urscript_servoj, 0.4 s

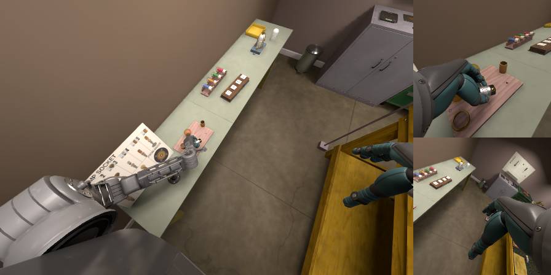R joints 104 60 -69 131 82 -98 69, 421 -184 1467, 0 0 -100, 100 0 0, 96, tips 15 -12 123, 21 106 124, 4 106 125, -13 107 122. L joints -10 23 -26 100 -34 -67 121, 462 287 934, 47 -9 -88, -34 -94 -9, 21, tips 15 -27 124, 23 -63 125, 6 -64 125, -10 -40 59. Torso joints 606. Base. Camera 210 35 1748, 35 24 -90, 57 -82 0
servoj([1.8148, 1.0444, -1.2121, 2.2939, 1.4267, -1.7057, 1.2034]) # right
rq_move(0) # right
set_thumb([0.015, -0.012, 0.123]) # right
set_index([0.021, 0.106, 0.124]) # right
set_middle([0.004, 0.106, 0.125]) # right
set_ring([-0.013, 0.107, 0.122]) # right
servoj([-0.1706, 0.4071, -0.4540, 1.7423, -0.5942, -1.1765, 2.1203]) # left
rq_move(198) # left
set_thumb([0.015, -0.027, 0.124]) # left
set_index([0.023, -0.063, 0.125]) # left
set_middle([0.006, -0.064, 0.125]) # left
set_ring([-0.010, -0.040, 0.059]) # left
set_torso([0.606])
set_base([0.000, 0.000, 0.0000])

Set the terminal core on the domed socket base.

servoj([-0.0979, 0.5504, -0.4951, 1.8878, -0.2919, -1.3308, 1.6151]) # left
rq_move(238) # left
set_thumb([0.016, -0.045, 0.119]) # left
set_index([0.022, -0.055, 0.123]) # left
set_middle([0.006, -0.054, 0.121]) # left
set_ring([-0.010, -0.042, 0.057]) # left
